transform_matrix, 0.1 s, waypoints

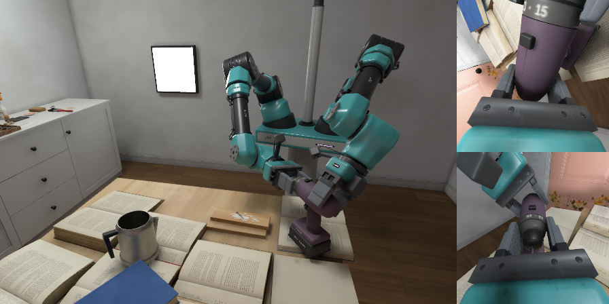R 810 123 201, 66 75 1, 74 -65 16, 46. L 875 196 201, 48 -42 -77, -58 50 -64, 56. Camera 1442 226 572, -82 -40 -40, -43 90 -2
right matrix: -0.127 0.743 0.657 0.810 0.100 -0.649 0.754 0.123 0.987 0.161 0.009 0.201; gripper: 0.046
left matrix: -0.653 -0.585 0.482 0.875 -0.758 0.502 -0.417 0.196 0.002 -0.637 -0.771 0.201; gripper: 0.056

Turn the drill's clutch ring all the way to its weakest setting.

right matrix: 0.289 0.700 0.653 0.809 -0.261 -0.599 0.757 0.122 0.921 -0.389 0.009 0.201; gripper: 0.036
left matrix: -0.642 -0.593 0.485 0.875 -0.766 0.494 -0.411 0.196 0.004 -0.636 -0.772 0.200; gripper: 0.046
